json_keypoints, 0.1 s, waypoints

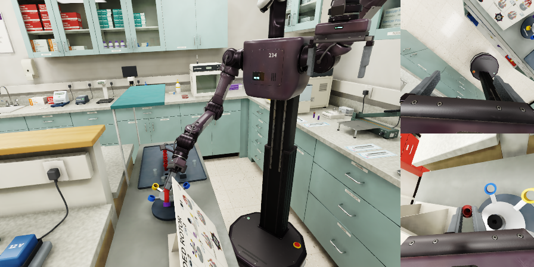R 657 -141 150, 71 14 -69, -29 -84 -46, 18. L 421 354 608, 0 0 -100, 0 -100 0, 110. Base. Camera 1098 518 684, -66 -66 -36, -70 72 -5
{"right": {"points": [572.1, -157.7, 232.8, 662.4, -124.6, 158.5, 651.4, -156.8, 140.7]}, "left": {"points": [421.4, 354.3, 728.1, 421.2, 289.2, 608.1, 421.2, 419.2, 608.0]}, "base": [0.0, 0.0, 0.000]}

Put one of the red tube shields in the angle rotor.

{"right": {"points": [586.7, -143.9, 202.1, 674.6, -114.5, 124.4, 665.7, -139.8, 110.6]}, "left": {"points": [421.8, 354.4, 727.8, 421.7, 289.3, 607.9, 421.7, 419.3, 607.8]}}
